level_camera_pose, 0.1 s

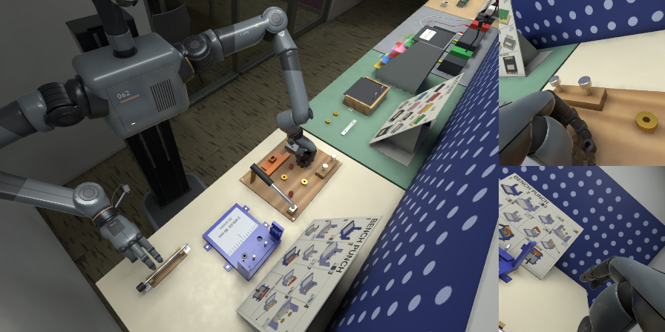R -266 735 224, 37 87 -33, 65 -50 -58, 96, tips 17 -13 122, 29 106 123, 6 107 125, -13 40 67. L 267 856 654, -5 97 -25, -100 -7 -4, 6, tips 16 -30 124, 25 -60 126, 6 -44 74, -13 -40 67. Base. Camera 874, 3 80 59, 100 -4 0
R433684306537587467565450442096t500500500i500500500m500500500r500500500 L567714414495597475400493496006t500500500i500500500m500500500r500500500 B500500500

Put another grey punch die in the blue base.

L567714414495597475400493496000t502489496i499511496m500500497r500500497
